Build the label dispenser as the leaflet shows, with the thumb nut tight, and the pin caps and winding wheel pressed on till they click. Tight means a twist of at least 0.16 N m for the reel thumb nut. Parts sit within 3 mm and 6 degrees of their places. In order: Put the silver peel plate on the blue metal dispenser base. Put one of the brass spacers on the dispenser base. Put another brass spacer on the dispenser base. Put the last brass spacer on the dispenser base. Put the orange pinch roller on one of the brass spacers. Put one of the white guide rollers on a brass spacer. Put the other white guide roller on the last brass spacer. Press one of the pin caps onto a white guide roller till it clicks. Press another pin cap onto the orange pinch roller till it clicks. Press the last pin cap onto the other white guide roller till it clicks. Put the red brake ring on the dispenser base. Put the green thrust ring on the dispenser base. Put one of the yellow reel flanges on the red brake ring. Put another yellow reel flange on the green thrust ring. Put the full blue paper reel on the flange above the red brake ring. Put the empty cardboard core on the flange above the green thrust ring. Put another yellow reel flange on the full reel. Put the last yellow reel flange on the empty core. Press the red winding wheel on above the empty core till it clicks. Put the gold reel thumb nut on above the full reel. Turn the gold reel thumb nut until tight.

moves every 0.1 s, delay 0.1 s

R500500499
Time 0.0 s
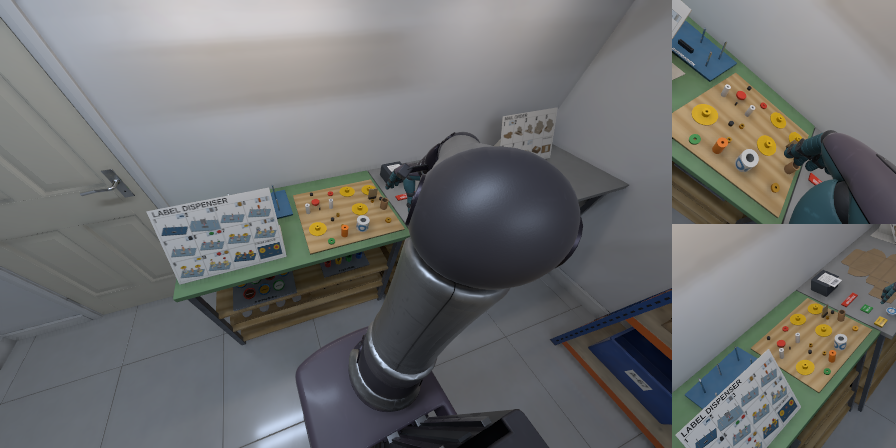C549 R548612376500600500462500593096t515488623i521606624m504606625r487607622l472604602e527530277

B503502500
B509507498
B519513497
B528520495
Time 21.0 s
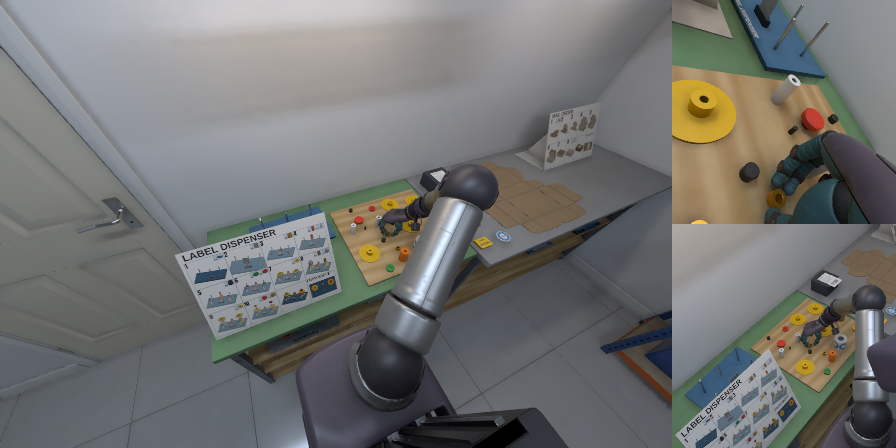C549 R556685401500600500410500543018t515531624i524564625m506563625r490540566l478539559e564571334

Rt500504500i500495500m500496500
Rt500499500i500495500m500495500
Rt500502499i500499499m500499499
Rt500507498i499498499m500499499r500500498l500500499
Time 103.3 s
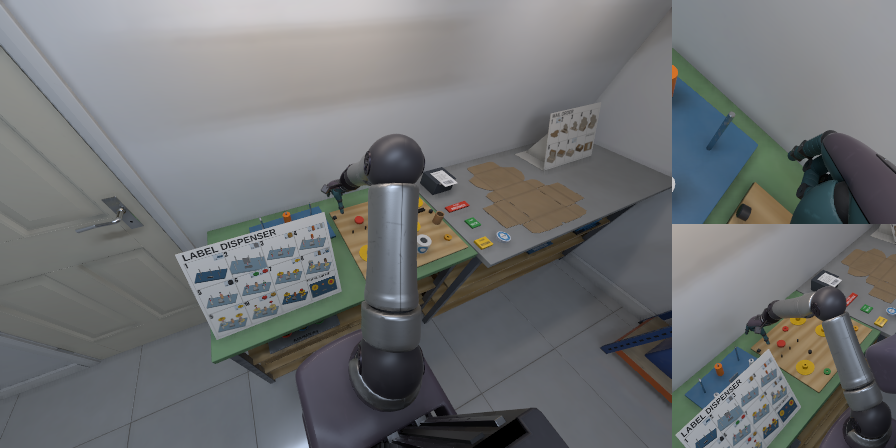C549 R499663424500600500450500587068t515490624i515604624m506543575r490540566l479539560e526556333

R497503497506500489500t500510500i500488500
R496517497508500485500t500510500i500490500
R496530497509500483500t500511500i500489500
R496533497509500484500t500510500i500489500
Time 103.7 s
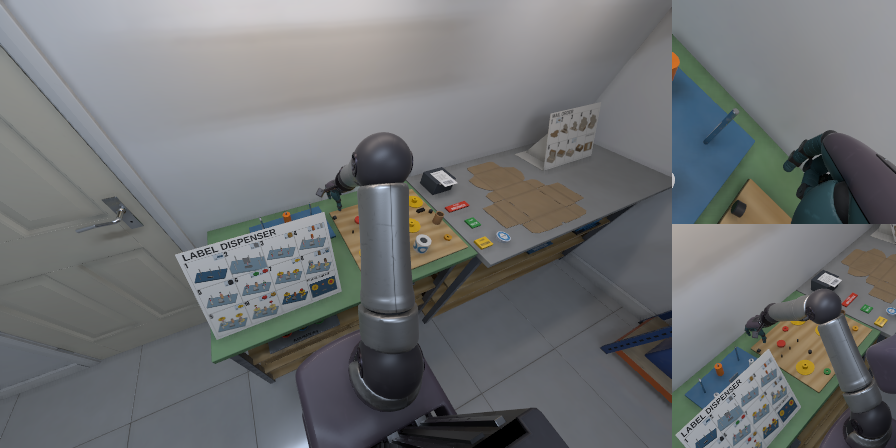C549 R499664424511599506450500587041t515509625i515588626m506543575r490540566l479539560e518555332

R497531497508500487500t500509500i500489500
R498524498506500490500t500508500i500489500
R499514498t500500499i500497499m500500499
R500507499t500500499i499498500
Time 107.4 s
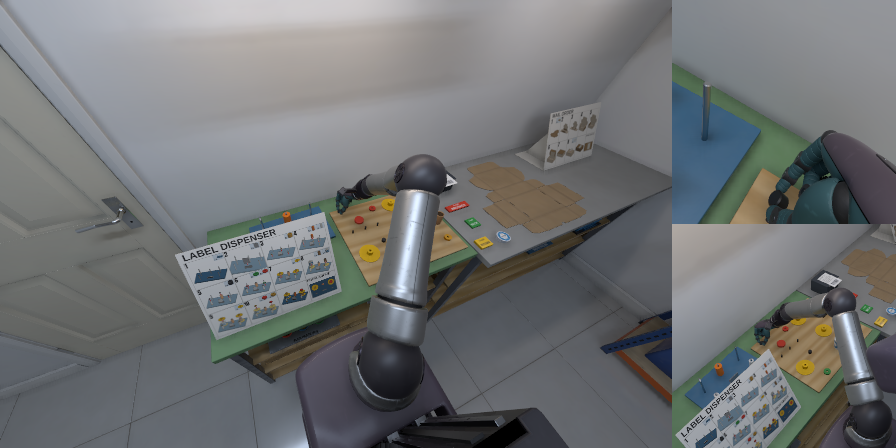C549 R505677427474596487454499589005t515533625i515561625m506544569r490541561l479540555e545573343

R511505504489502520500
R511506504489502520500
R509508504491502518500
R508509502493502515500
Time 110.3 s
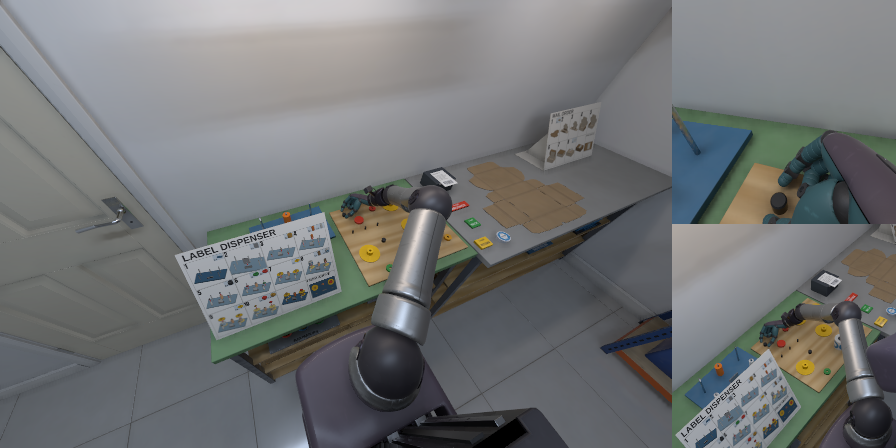C549 R511683430439574472458500591017t515525625i515570626m506544573r490540566l478539559e558596349

R499468498
R499469498m500500501
R500474499
R500484499
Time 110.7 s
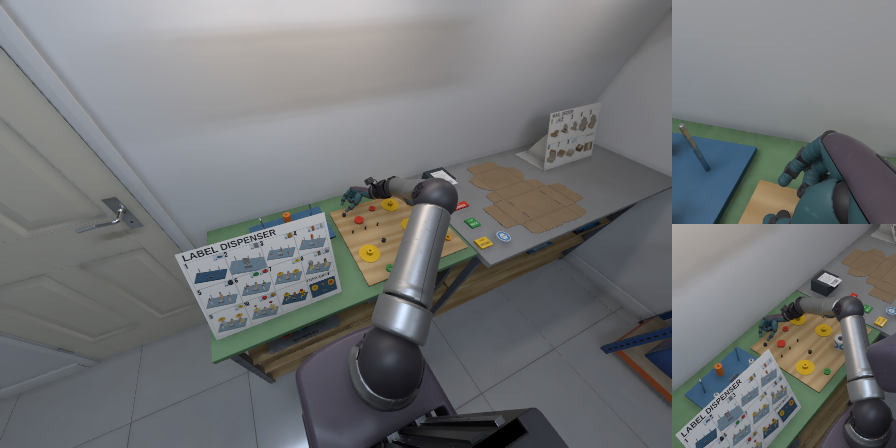C549 R510672430439574472458500591017t515525625i515570626m506544574r490540566l478539559e558589347

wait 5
R499499499
hold
hold
R499499498
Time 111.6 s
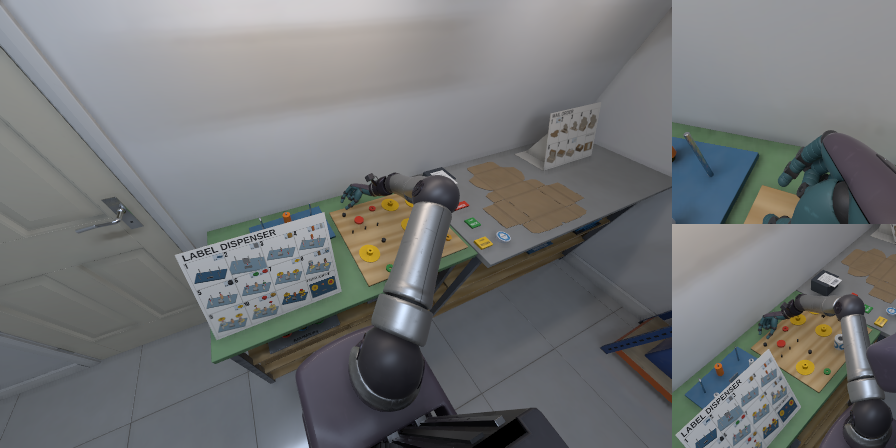C549 R510670430439574472458500591017t515525625i515570626m506544574r490540566l478539559e557586346

hold
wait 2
Rt500498500i500503501m500500502
Rt500489501i500513501m499502515
Rt500476501i504524501m498519539
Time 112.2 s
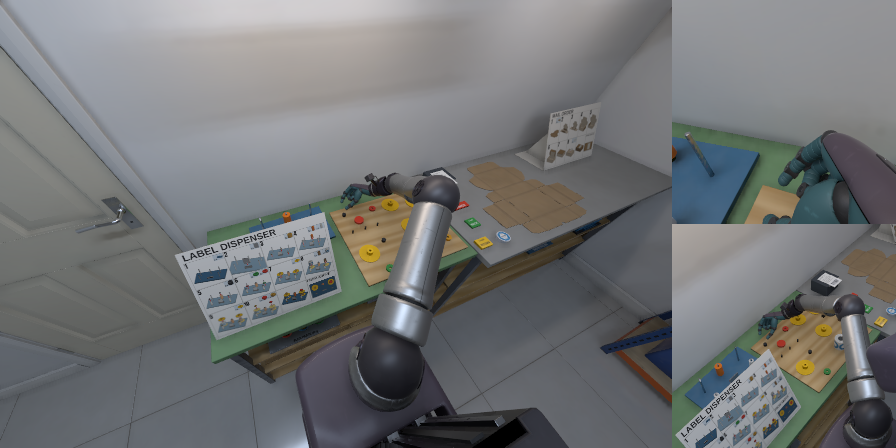C549 R510670430439574472458500591019t515524625i515572626m506544576r490540566l478539559e557586346

Rt500470499i507528499m497548546
Rt500474497i505520498m499557533
Ri505512497m502539511
Rm503520500
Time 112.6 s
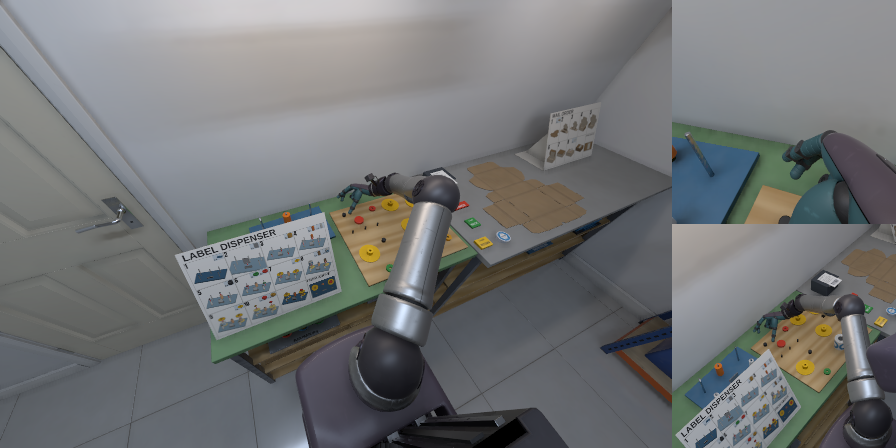C549 R510670430439574472458500591091t515492624i521602625m504594626r490540566l478539559e557586346

Rm502508499
hold
R500497499500500499500t500511501i500494500m500492500
R499490499502498496500t500516501i500489500m500488500
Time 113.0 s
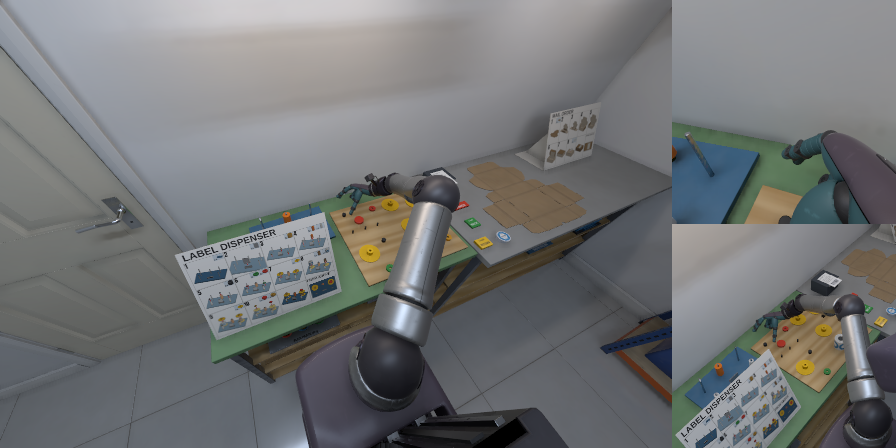C549 R510670430439574472458500591096t515488623i524603625m506606625r490540566l478539559e557586346

R498484499505496493500t500515501m500488500
R498484498508494489500t500512500i500490499m500488500
R498489497510492486500t500513500i500488500m500488500
R498494497511491484500t500513500i500488500m500488500
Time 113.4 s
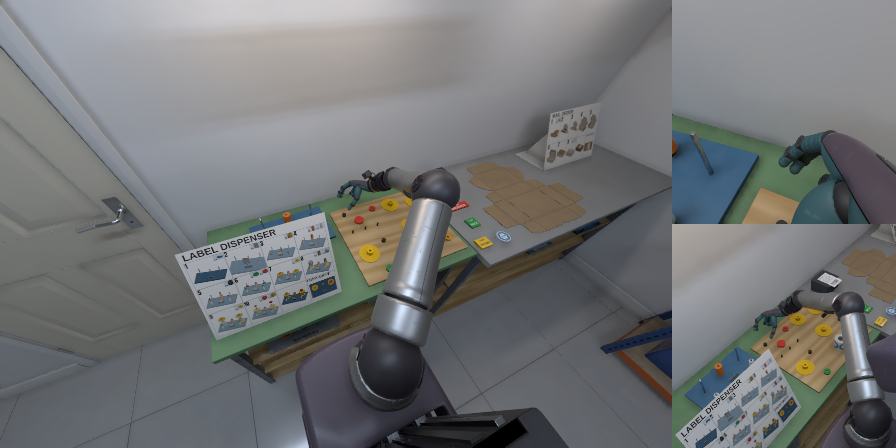C549 R510666430448581474453498589066t515507624i523588625m506589625r490540566l478539559e555582345

R497497497511491484500t500512500i500487500m500488500
R497500497511491484500t500510500i500488500m500488500
R498501497511491484500t500505500i500493500
R498502497511491483500i500498500m500498500r500500499
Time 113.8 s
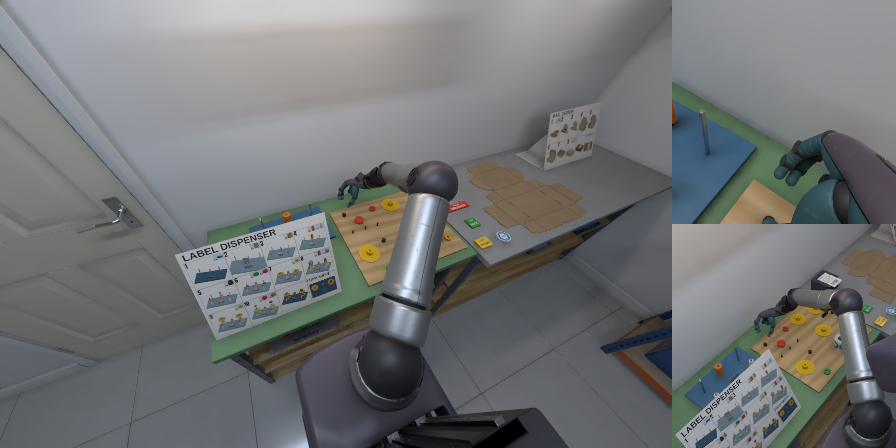C549 R510666429467593481444497582036t515522624i523572625m506574625r490540566l478539559e551575343

R497503497511491483500t500503500i500497500m500496500r500500501
R497504497512491483500t501502500i500498500m500498500r499500500
R497505496511491484500t501503499i500497499m500497499r500501498l501500498
R498507496509492487500i500499500m500499500r500501500l501500500
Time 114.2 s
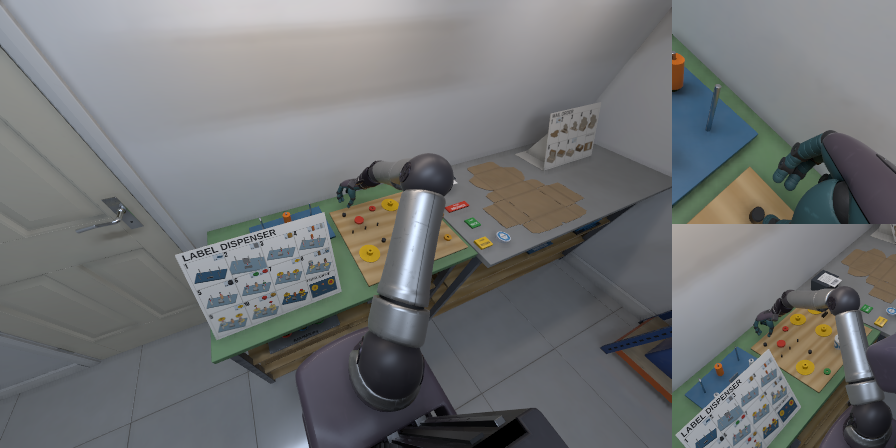C549 R510667429489599492434498575030t515524624i523569625m506570625r490540566l478539559e546570341

R498508497507494490500t500504499i500498500m500498500r500500499l500500499
R499506498t500501500i500501500m500499500r500500501l500500501
R500503499t500502500i500499500m500499500r500500499l500500499
Rt500497501i500501500r500500501l500500501
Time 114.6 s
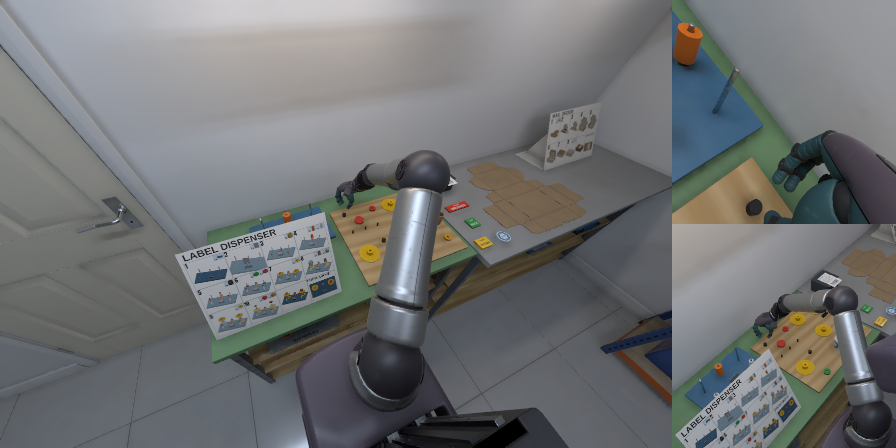C549 R510670429500600499429500571026t515527624i523568625m506568625r490540565l479539558e543568340

Rt500501500i500498500m500498500r500500499l501500500
Rt500498500i500500501m500501500r500500501l500500501
R500501499t500499500m500501500l500500501
R499511500i500501500
R499521501
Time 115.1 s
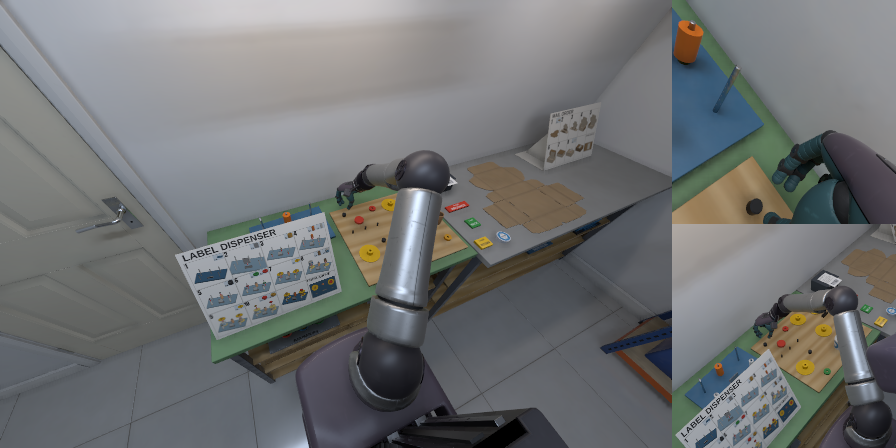C549 R510671429500600499429500571027t515526624i523568626m506568625r490540566l479539559e543568341

R499530501
R499532500e501520512
R500527499t500505499i500497499m500498499l500500499
R500519499t500503500i500497500m500497500l501500500
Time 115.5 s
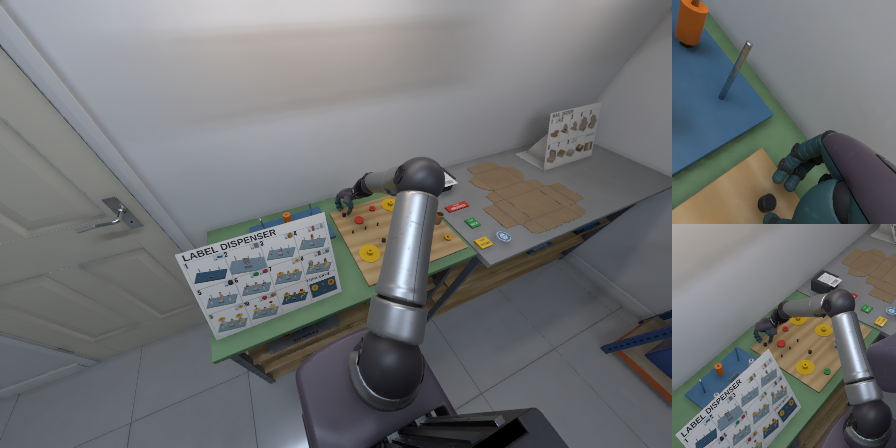C549 R510681429500600499429501571028t515525624i523568625m506569625r490541566l479539560e544574344

R500510499t500506499i500497499m500497499r500500499l500500499
R500504499t501513497i499494499m500494498r500500497l500500498
Rt500502500i500499500m500499500r499500500l500500501
Rt500505499i500497500m500497500r500500498l500500499
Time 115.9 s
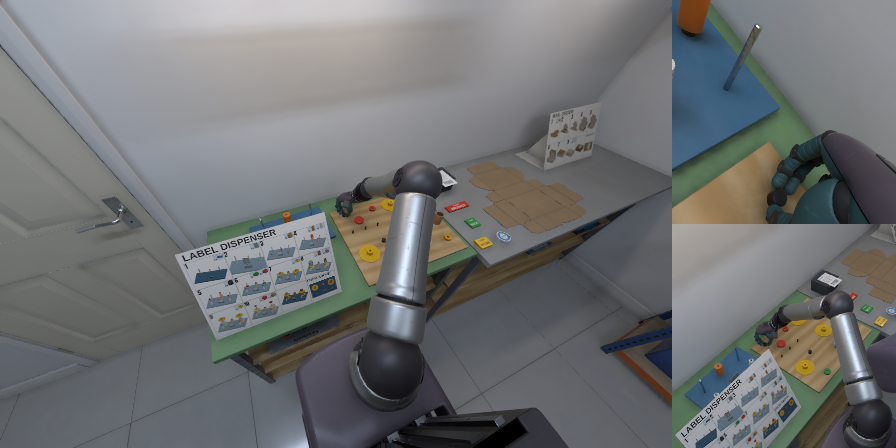C549 R510685429500600499429500571013t516535622i523563624m506563623r490540564l478539558e544577346

Rt499497501i500501500m500501501r500500502l500500501
Rt500507498i500496499m500496499r500500499l500500499
Rt501514495i499493498m500493497r500500497l501501497
Rt502516495m500492497r500500497l501501497
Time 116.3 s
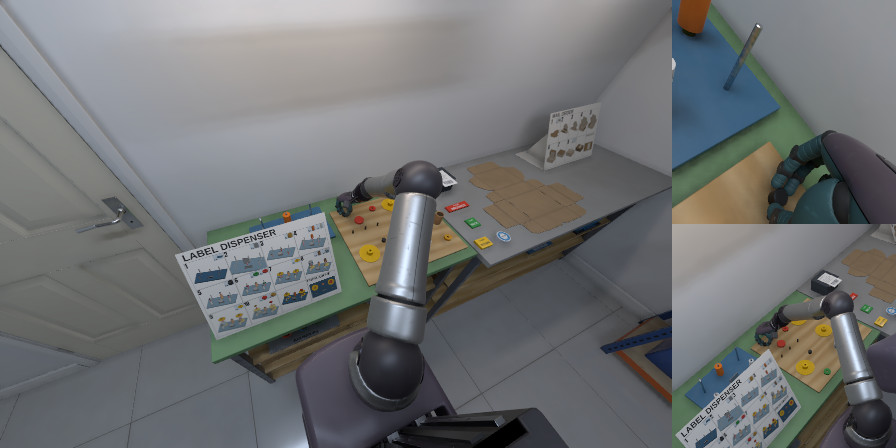C549 R510685429500600499429500571012t515535623i523562624m506563624r490540564l478539558e544577346

Ri499493498m499492497r500500497
R500496499i499492498r500500497l500500498
R499482498t501514495m499491497
R495468496500497500500i499491498r500501497l500501498
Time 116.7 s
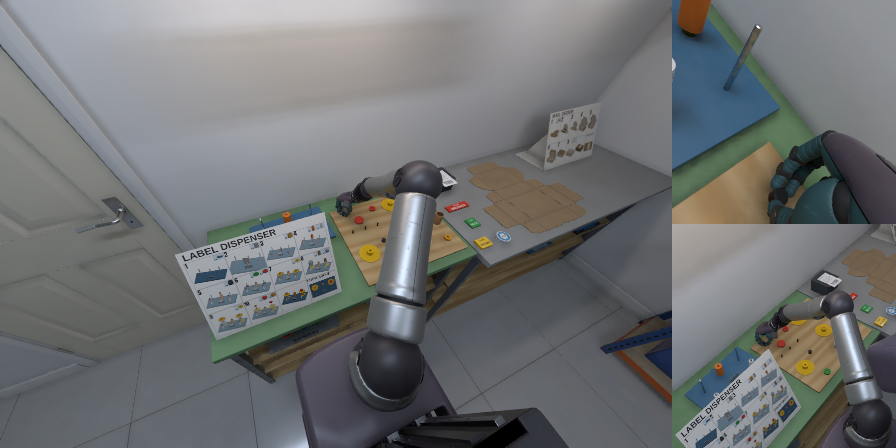C549 R510684429500600499429500571009t516537623i523561624m505562624r490540560l479540555e544577345

R485457490500491500500t501515495r500501497l500501498
R474456483500485500500
R465463478500481500500t501516494i498491497m500491497r500501498l500501498
R461472475500478500500
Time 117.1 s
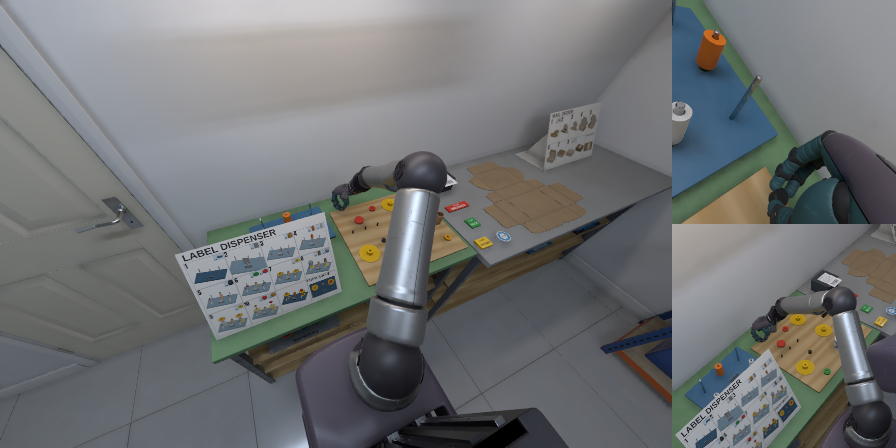C549 R504670426500600500422500562008t516537623i524559625m505562624r490541557l478541552e543569341

R459481473500477500500
R459486473500477500500t500516494m501490496r499501499
R459490473500477500500
R459491474499477500500
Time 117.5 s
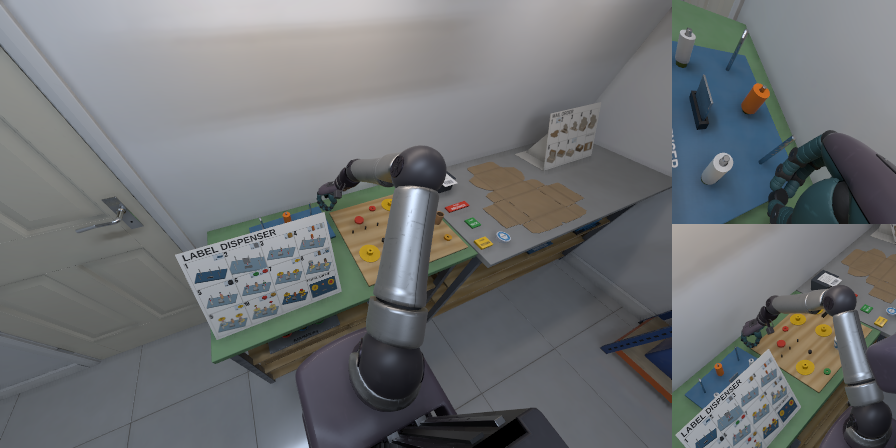C549 R490664417500600500408500538008t516537623i523560625m506562625r490542556l478542551e540565339

R459492474499477500500
R460493474500477501500
R460494473500477501500
R460495473500477500500
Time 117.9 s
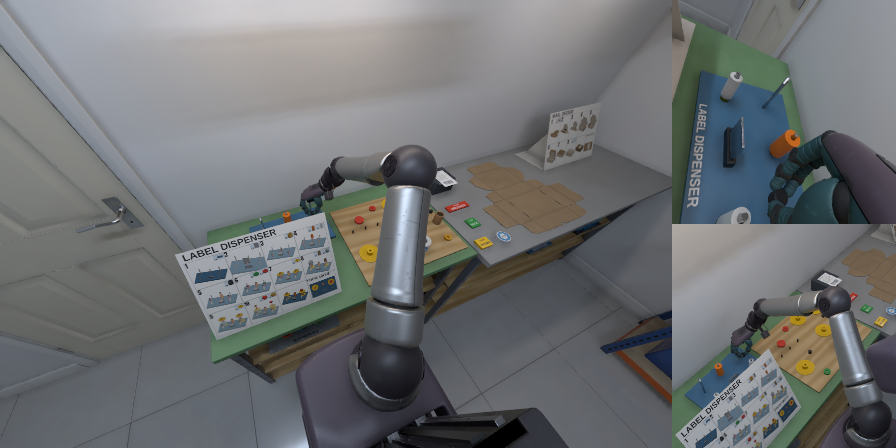C549 R475661408500600500401500511009t516537623i523560625m506562625r490543556l478542551e536565340

R459496473500477500500e478505506
R459497473499477500500
R459497474499477500500
R460497474500477500500
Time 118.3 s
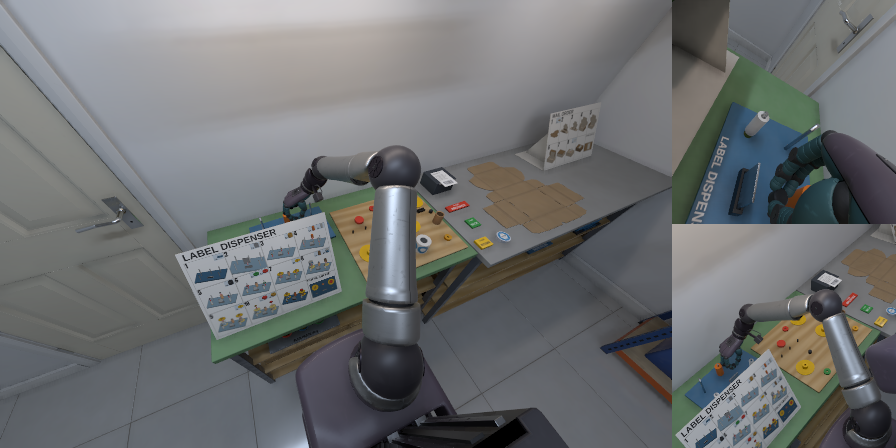C549 R461660399501600500402501483009t516537623i523560625m506562625r490543556l478542551e529566341

R460497473500477501500
R460498473500477501500
R460499474500477500500
R461501475500478500500
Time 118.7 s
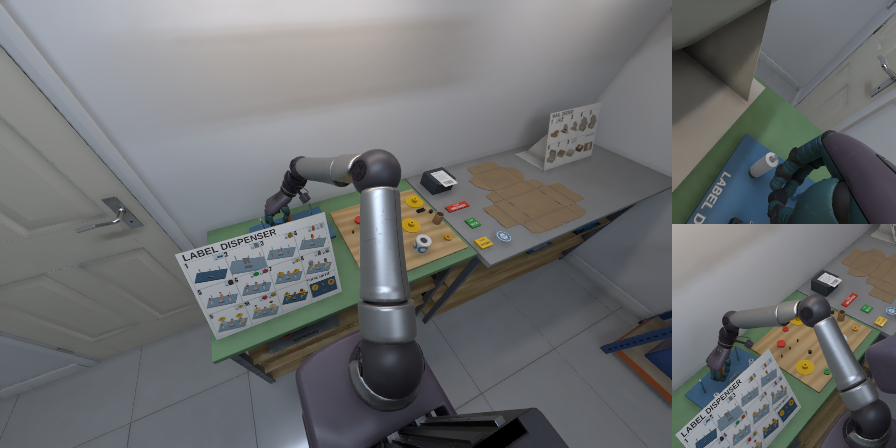C549 R446659389500600500410500456009t516537623i523560625m506562625r490543556l478542551e521569343

R468504478500481500500
R476505483499486500500
R487504490500492500500
hold
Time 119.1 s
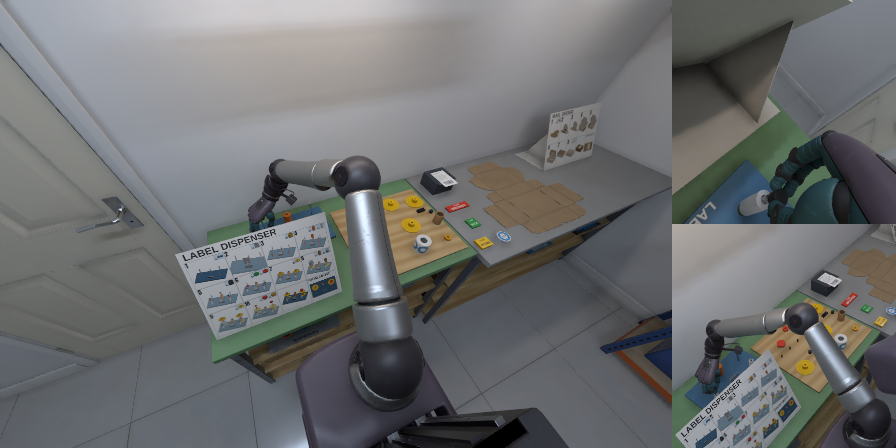C549 R435661382501600500422500437009t516537623i523560625m506562625r490543556l478542551e512574345

hold
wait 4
R502499500
hold
hold
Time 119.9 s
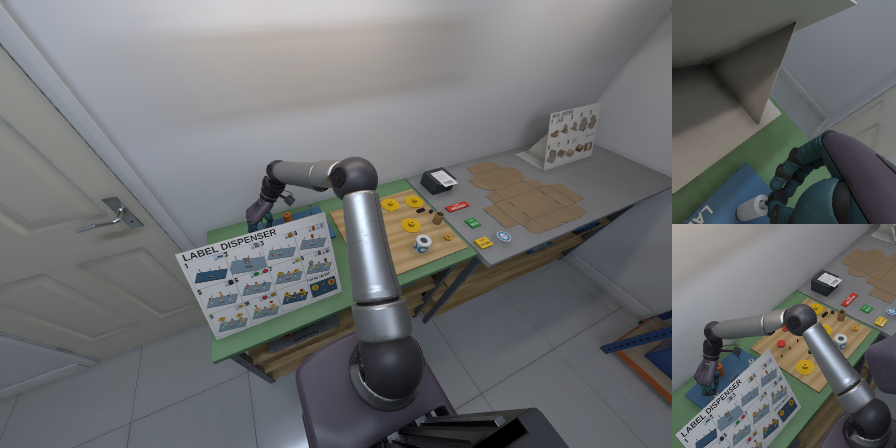C549 R435661382500600500423500436009t516537623i523560625m506562625r490543556l478542551e511575346

hold
R501500499
R502504499499500501500
R503509499498500501500
R503512499
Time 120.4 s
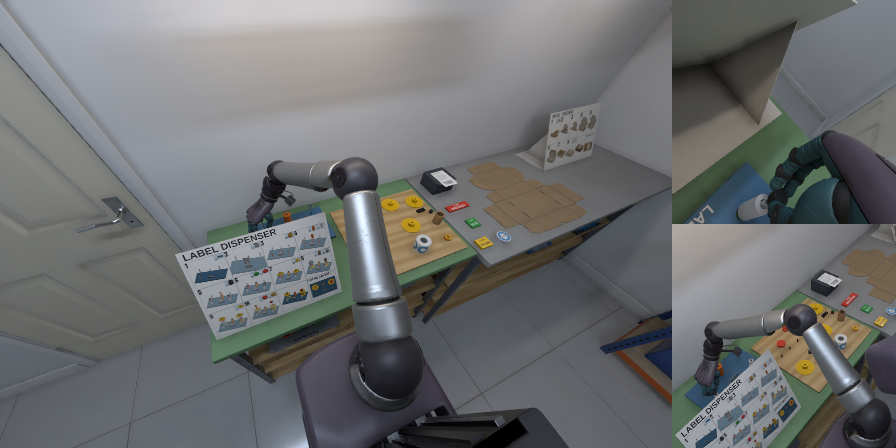C549 R435662382500600499423500436009t516537623i523560625m506562625r490543556l478542551e511575346

R502512499
R502511499
R502510499
R501508500
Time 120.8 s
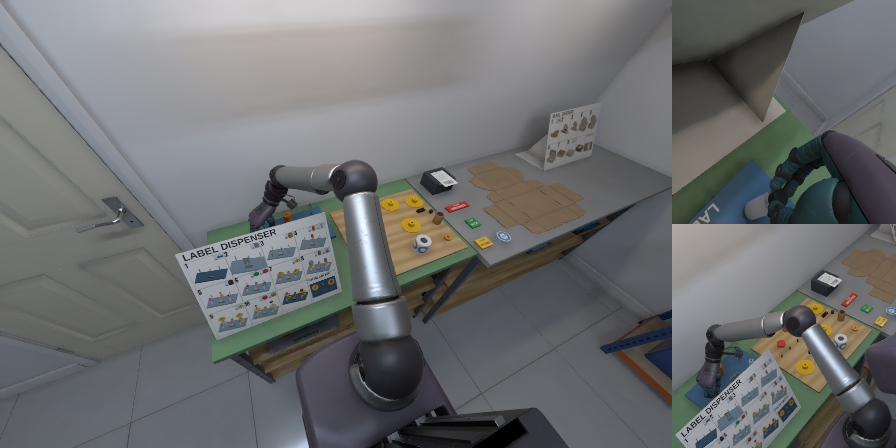C549 R435667382500600498423498436009t516537623i523560625m506562625r490543556l478542551e511577347

R501508499
hold
hold
hold
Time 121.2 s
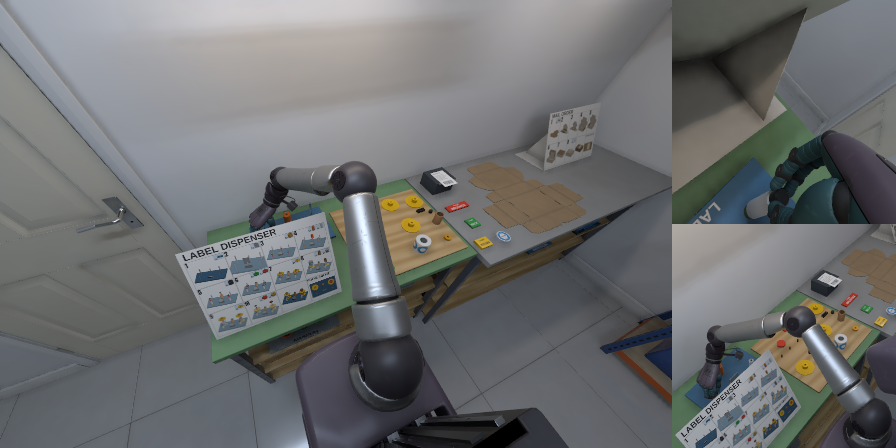C549 R435668382499600498423498436008t515537623i523559624m506561625r490543556l478542551e511579348

R501500499
R501496499
R501495499
hold
hold
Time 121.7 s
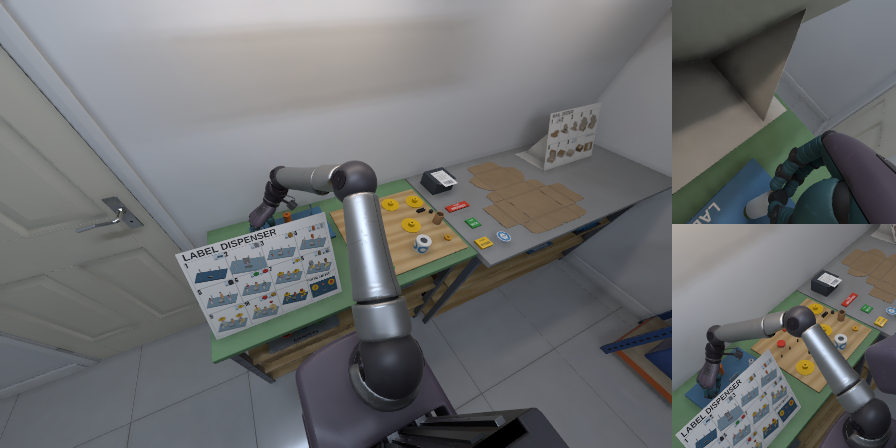C549 R435667382500600498423498436009t515537623i523559625m506562625r490543556l478542551e511578347

hold
Rt500508498i499496499m500494498
Rt500501500i500501500m500499500
Rt500498500i500502500m500502500
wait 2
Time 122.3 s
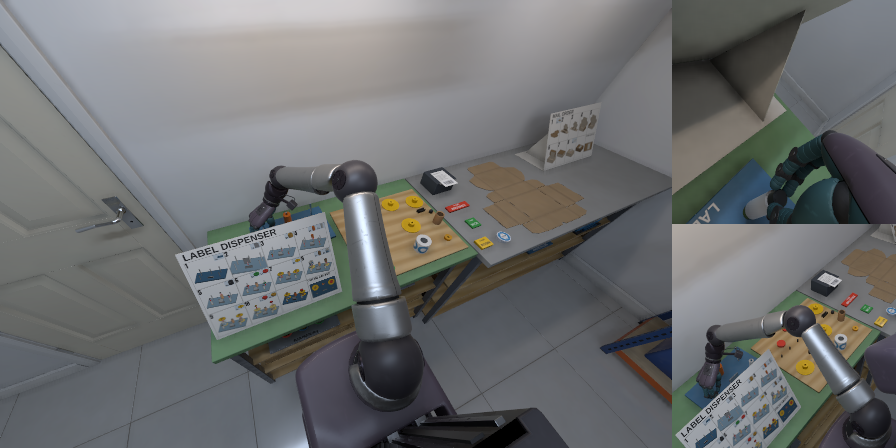C549 R435667382500600498423499436012t515534624i524561625m506563626r490543556l478542551e511578347

hold
R502492500t500494500i500505500m500505500r500498502l500499501
R503478500t500493501i500506501r500498506l501498505
R513467501500503500500t500493501m500503500r500499505l500499503
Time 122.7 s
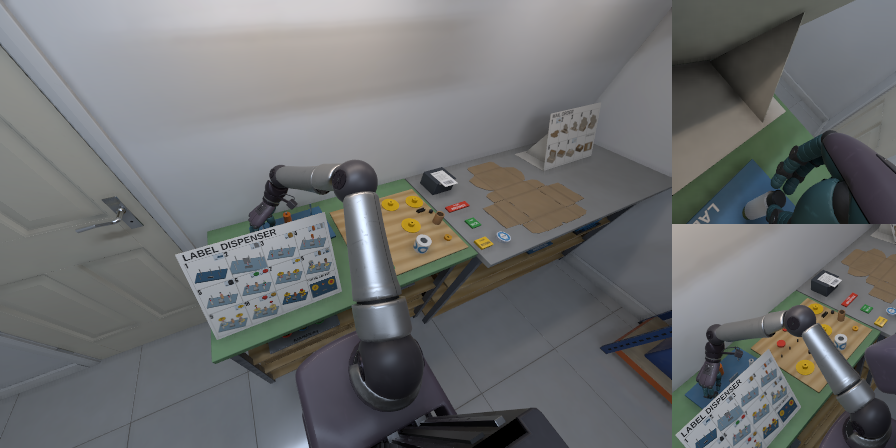C549 R435665382500600498423499436019t515531624i523564625m506567625r490541557l478541552e511577347

R530465502500509500500i500503500r500500503l501499505
R547470504500515500500r500500505l501499504
R559480504500519500500t500499500
R565488505500521500500t500499500r500499503l500499502
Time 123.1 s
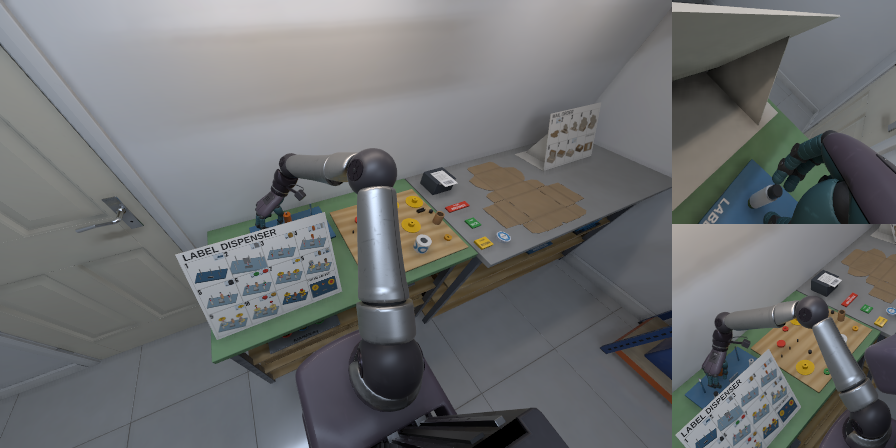C549 R446654383499600499416499446027t515526624i523568625m506568625r490540563l479539558e519568343

R567494505500521500500r500500502l500500501
R567497505500521500500
R567500505500522499500e532479475
R567501505500522499500
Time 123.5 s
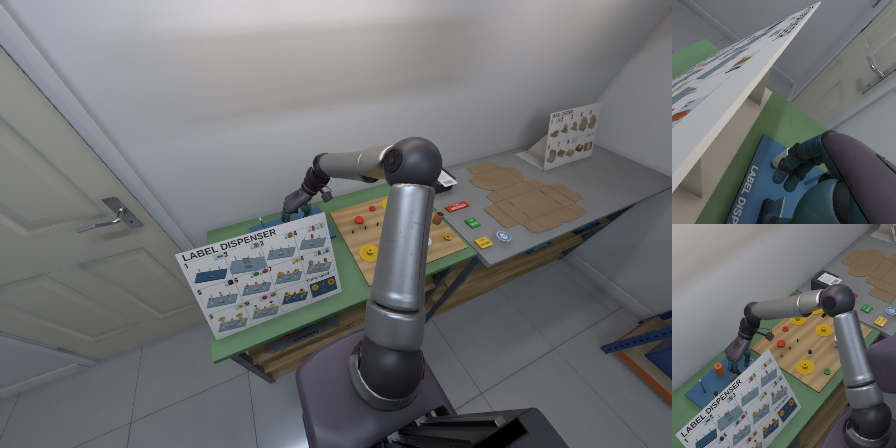C549 R469652385499600499405499469027t515526624i523568625m506568625r490540566l478539559e534558334

R567502505500522499500
R567503505500521500500
R567504505500521500500
R567505505500521500500
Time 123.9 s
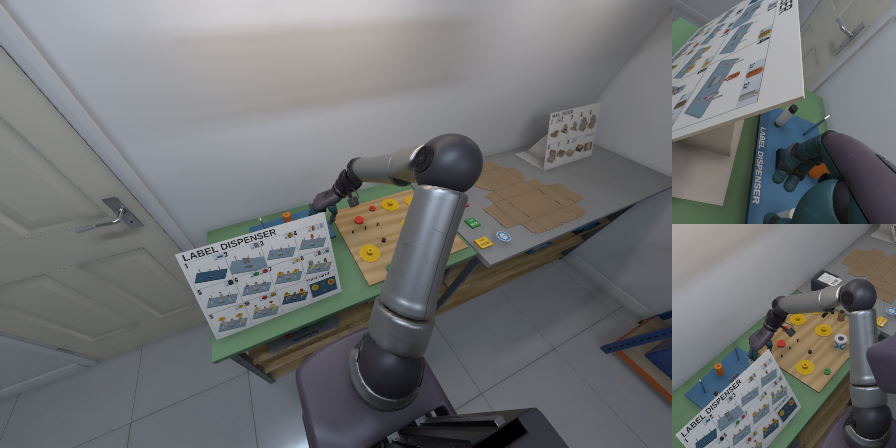C549 R493653388499600499400499496027t515526624i523568625m506568625r490540566l479539559e545552326

R566505505500521499500
R566506505500522499500
R566507505500522499500
R566509505500521499500
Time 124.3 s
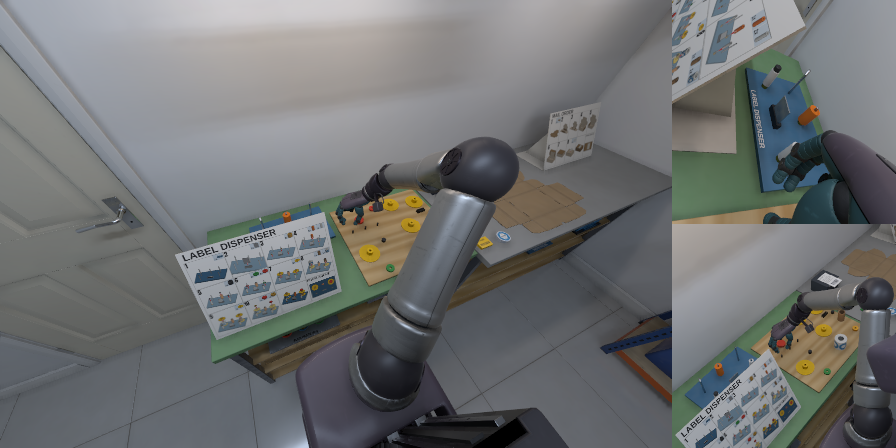C549 R516655390499600499402500522027t515526624i523568625m506568625r490540566l479539559e553550319

R566511505501521499500
R563516505501520499500
R561522504500520500500
R550527503500516500500
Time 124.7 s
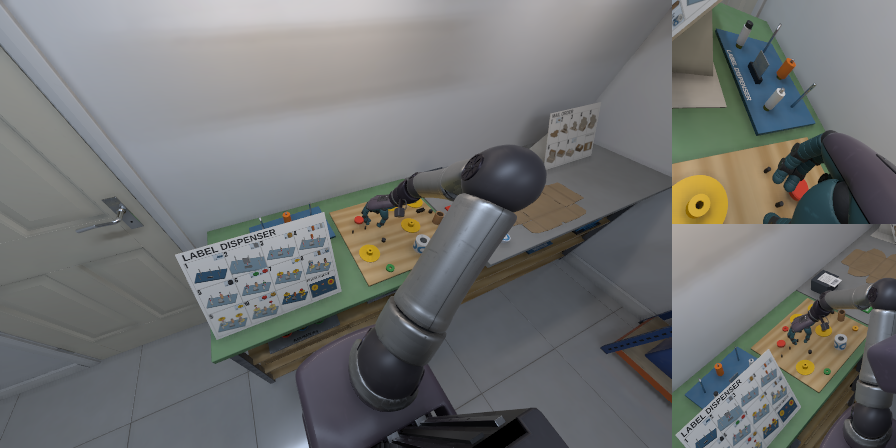C549 R539660392500600500411500546027t515526624i523568625m506568625r490540566l479539559e561551316

R534530502500511499500
R517525500501506499500
R506515499
R502505499
